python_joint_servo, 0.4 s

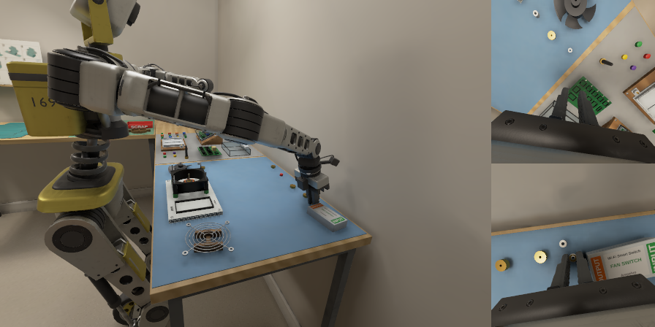R joints 78 17 -105 44 -92 53 24, 643 -181 16, 29 3 -96, 12 -99 0, 14. L joints 102 78 -108 116 -90 84 -111, 368 350 153, 0 0 -100, -52 86 0, 19. Torso joints 430. Base. Camera 190 -723 399, 32 88 -36, 94 -33 5
right.servo_j([1.362, 0.302, -1.828, 0.766, -1.612, 0.931, 0.417])
right.gripper.move(0.014)
left.servo_j([1.789, 1.364, -1.883, 2.029, -1.576, 1.460, -1.940])
left.gripper.move(0.019)
torso.move(0.430)
base.move(0.000, 0.000, 0.000)

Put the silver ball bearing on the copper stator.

right.servo_j([1.460, 0.417, -1.876, 1.097, -1.700, 0.969, 0.659])
right.gripper.move(0.000)
left.servo_j([1.788, 1.364, -1.883, 2.030, -1.576, 1.460, -1.940])
